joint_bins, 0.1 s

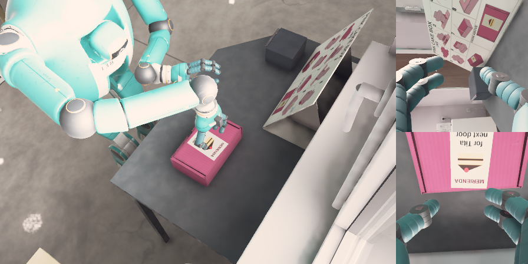R joints 100 39 -84 74 96 -81 -31, 553 -79 178, 1 0 -100, 6 100 1, 54, tips 0 -36 146, 12 35 146, -12 35 147. L joints 24 12 -53 114 -69 -98 70, 436 137 160, 85 51 -12, -10 -7 -99, 43, tips 0 31 145, 12 -30 147, -12 -30 146. Torso joints 467. Base. Camera 916 -529 1185, -35 38 -86, 84 53 -11

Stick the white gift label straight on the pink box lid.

done
